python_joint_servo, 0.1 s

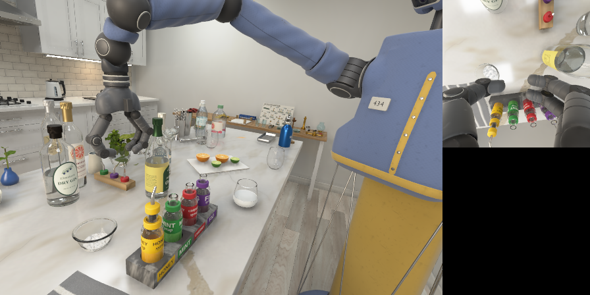R joints 117 24 -132 76 -69 31 -69, 922 -264 204, -4 -1 -100, -89 -45 4, 38, tips 0 -31 159, 15 29 160, -15 29 160. Torso joints 777. Base. Camera 967 364 423, -46 -84 -29, -88 46 9
arm.servo_j([2.034, 0.426, -2.300, 1.330, -1.199, 0.546, -1.203])
arm.gripper.move(0.038)
arm.move_thumb(0.000, -0.031, 0.159)
arm.move_index(0.015, 0.029, 0.160)
arm.move_middle(-0.015, 0.029, 0.160)
torso.move(0.777)
base.move(0.000, 0.000, 0.000)

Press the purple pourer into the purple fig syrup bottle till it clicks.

arm.servo_j([2.022, 0.461, -2.318, 1.273, -1.216, 0.539, -1.391])
arm.move_middle(-0.015, 0.030, 0.160)
